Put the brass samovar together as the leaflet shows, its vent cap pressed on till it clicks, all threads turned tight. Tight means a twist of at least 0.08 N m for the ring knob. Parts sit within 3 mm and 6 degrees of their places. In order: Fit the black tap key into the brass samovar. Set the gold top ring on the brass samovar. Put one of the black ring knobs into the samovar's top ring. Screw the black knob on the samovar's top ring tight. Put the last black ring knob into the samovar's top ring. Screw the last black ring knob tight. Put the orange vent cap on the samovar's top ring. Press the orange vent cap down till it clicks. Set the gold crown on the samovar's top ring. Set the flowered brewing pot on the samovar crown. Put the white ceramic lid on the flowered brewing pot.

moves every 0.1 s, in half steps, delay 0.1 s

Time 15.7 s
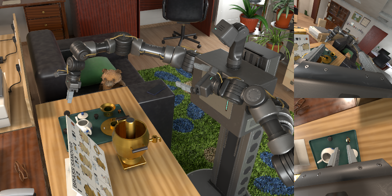C535 R398741588476596485462505592025e470674623 L542651508427507568564472572110e616674410

R493528508 L504502492
R500512503503500500500
hold
hold
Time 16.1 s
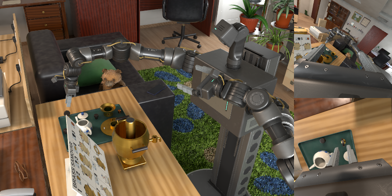C535 R396748590478597492464500593025e469677615 L543651505427507568564472572110e619676409

hold
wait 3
L500504500
L500504500
hold
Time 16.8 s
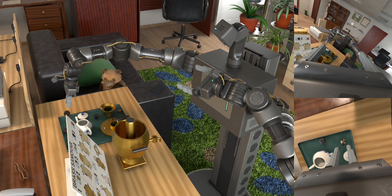C535 R396748590477597492464499593025e469677615 L543651506427507568564472572110e619676409

hold
R496526498
R490552497500498500500
R486570495
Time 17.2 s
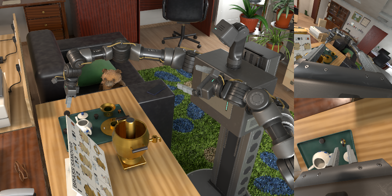C535 R395751590477597492463499593025e469678614 L543651506427507568564472572110e619676409

R485568496
R489558496
R492542496
R495524496
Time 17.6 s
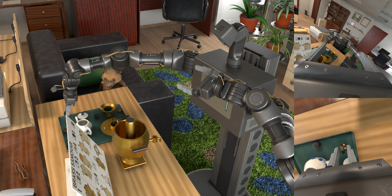C535 R393763589478597492463500593025e468687608 L543651506427507568564472572110e619676409

hold
hold
R500502500498500501476
hold
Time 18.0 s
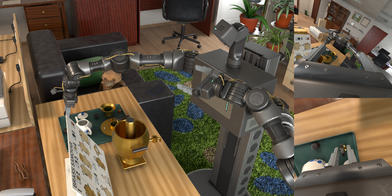C535 R392765588478597492463499593025e468689606 L543651506427507568564472572110e619676409

hold
hold
hold
hold
R501472502
